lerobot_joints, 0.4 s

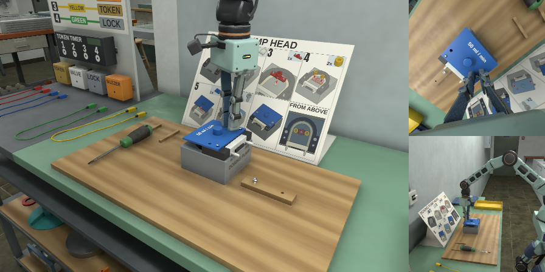R joints 11 45 6 82 -5 53 24, 605 -69 918, 0 0 -100, 46 89 0, 15. Torso joints 377. Base. Camera 65 -375 1191, 73 51 -45, 57 -82 0
{"j1.pos": 10.8, "j2.pos": 45.2, "j3.pos": 6.1, "j4.pos": 82.1, "j5.pos": -5.4, "j6.pos": 52.9, "j7.pos": 24.3, "grip.pos": 11, "t1.pos": 376.8, "forward.pos": 0.0, "left.pos": 0.0, "turn_left.pos": 0.0}

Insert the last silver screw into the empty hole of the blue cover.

{"j1.pos": 11.8, "j2.pos": 41.5, "j3.pos": 6.5, "j4.pos": 82.8, "j5.pos": -5.3, "j6.pos": 55.4, "j7.pos": 22.1, "grip.pos": 17, "t1.pos": 376.8, "forward.pos": -0.1, "left.pos": 0.2, "turn_left.pos": 0.0}
